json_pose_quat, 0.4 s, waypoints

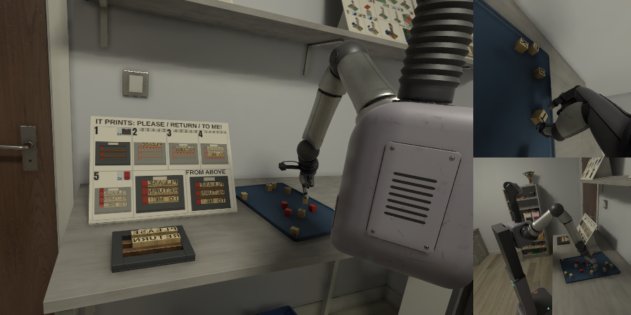R 308 -538 42, -17 -5 -99, 28 -96 0, 17, tips 12 19 104, 13 60 105, 5 37 62, -8 34 55. Base. Camera 74 439 379, 46 -86 -23, -86 -49 10
{"arm": {"position": [0.308, -0.538, 0.042], "rotation": [0.011, 0.986, 0.140, -0.085], "gripper": 0.017, "thumb": [0.012, 0.019, 0.104], "index": [0.013, 0.060, 0.105], "middle": [0.005, 0.037, 0.062], "ring": [-0.008, 0.034, 0.055]}, "base": [0.000, 0.000, 0.000]}

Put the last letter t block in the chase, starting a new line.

{"arm": {"position": [0.306, -0.539, 0.030], "rotation": [0.012, 0.986, 0.140, -0.085], "thumb": [0.013, 0.019, 0.104]}}
